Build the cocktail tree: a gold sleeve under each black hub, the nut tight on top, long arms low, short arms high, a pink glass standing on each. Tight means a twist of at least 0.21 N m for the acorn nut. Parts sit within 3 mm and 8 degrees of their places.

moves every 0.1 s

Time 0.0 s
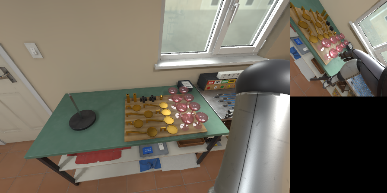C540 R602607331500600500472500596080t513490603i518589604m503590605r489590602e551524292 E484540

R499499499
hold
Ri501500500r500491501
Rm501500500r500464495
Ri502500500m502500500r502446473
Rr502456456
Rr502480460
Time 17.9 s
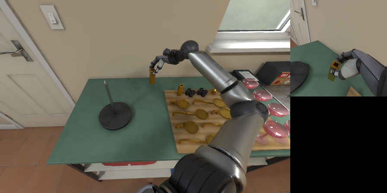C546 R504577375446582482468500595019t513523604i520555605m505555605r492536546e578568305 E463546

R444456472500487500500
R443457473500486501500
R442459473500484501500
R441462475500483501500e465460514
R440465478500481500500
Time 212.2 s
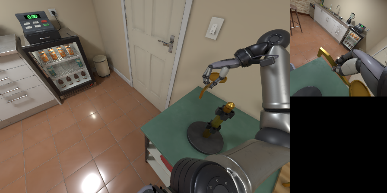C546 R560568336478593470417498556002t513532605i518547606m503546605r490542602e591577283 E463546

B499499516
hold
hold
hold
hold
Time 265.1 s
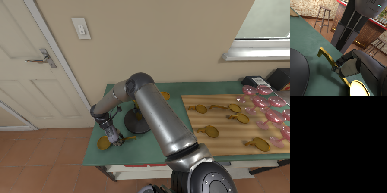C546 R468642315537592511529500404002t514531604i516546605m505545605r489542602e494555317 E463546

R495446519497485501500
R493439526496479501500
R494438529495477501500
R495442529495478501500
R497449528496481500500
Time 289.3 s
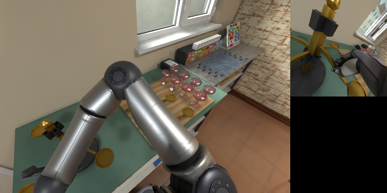C546 R433614294471592525520480596002t514530604i518545606m503544605r489541602e485537303 E463546

R500503499
R501502498
R501502497
R501501496e499504501
hold
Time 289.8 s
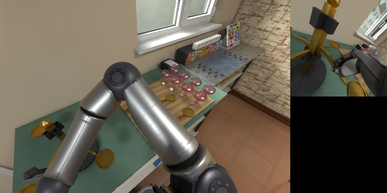C546 R433615294471592525520480596002t514530604i518545606m503544605r489541602e484538304 E463546

R501499498499500499500
R500499501497500498500
R500499502495500498500
R499499502494500498500
R499499501495500499500
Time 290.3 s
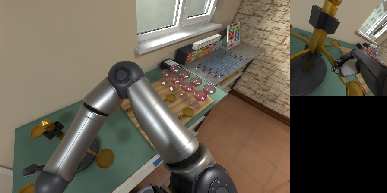C546 R433615294473594519519486597002t514530604i518545606m503544605r489541602e486538305 E463546

hold
hold
hold
hold
R499497501497500496500
R498496502494500492500
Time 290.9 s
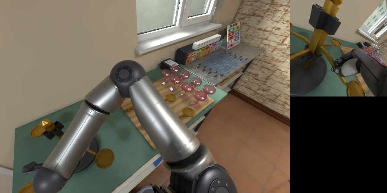C546 R433615294475596516519488597002t514530604i518545606m503544605r489541602e487538306 E463546

R498500501494500493500
R499505500496500495500t499528486
R499510500
R500512500
R500512500500500499500
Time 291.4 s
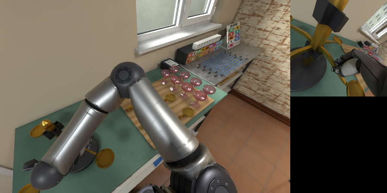C546 R433618295481598512519492598002t514530604i518545606m503544605r489541603e487540307 E463546

R499510499500500498500
R499506499
R499503499
hold
hold
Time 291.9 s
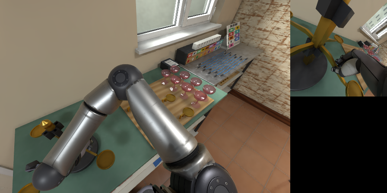C546 R433620295483598512519492598002t513530604i518545606m503544605r489541603e485541307 E463546

Rt499515495i499490496m500498499r501496498
Rt501500500i500499500m500499500r500499500
Rt500499500i500502500m500502500r500502500
Rt500498500i500503500m500503500r500504500
Rt500497499i500504499m500505499r500504500
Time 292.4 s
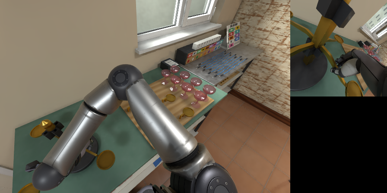C546 R433621295483598512519492598007t514527605i519548606m503546605r489544603e485541307 E463546

Rt500493499i500509499m500509500r500513501
Rt499492499i499510499m500510500r501510500
Rt499496500r501507499
Ri499503500r500505499
hold
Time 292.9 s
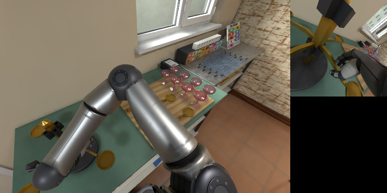C546 R433621295483598512519492598024t513521604i518558605m503557605r490556602e485541306 E463546

hold
hold
R502489498e506497504
R505479499500499500500
R511476506499497501500
R517480517499494501500
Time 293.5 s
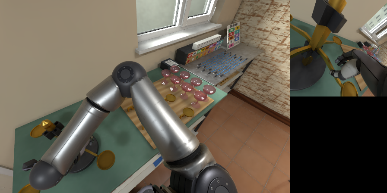C546 R434615295482598511517492598024t513521604i517557605m503557605r489557602e489539308 E463546

R526486535499488502500
R534490550499482503500e577494530
R541494559498478504500e598504531
R545498562498476504500e609515523
R548502561498475504500e614526510
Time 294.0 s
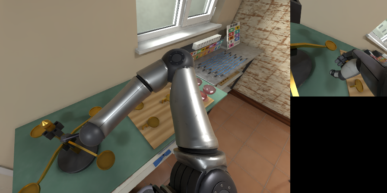C546 R449611316476597503491495599024t513521604i517557605m503557605r489557602e523538319 E463546

R551505558498475503500e612537496
R556507553498476503500e608549482
R560509549498478503500e598559470
R564510544498480503500e585572460
R566512538498481502500e568582454
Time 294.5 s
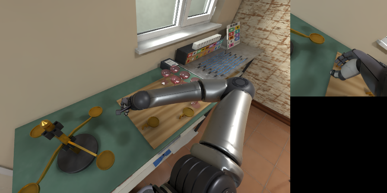C546 R473614340473596490457497590024t513521604i517557605m503557605r489557602e569559311 E463546

R569513532498483502500e549585450
R571514527498485501500e533575450
R574515523498487501500e520560454
R576515519499488500500e512545460
R577515515499490500500e508533466
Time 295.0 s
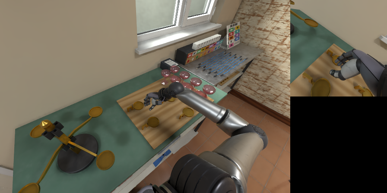C546 R505621352473594480439499579024t513521604i517557605m503557605r489557602e584590291 E463546

R578514512499491499500e505524472
R578514510499493499500e503517478
R578514508499494499500e502511483
R576515505499496499500e502507487
R572515502499497499500e502503492
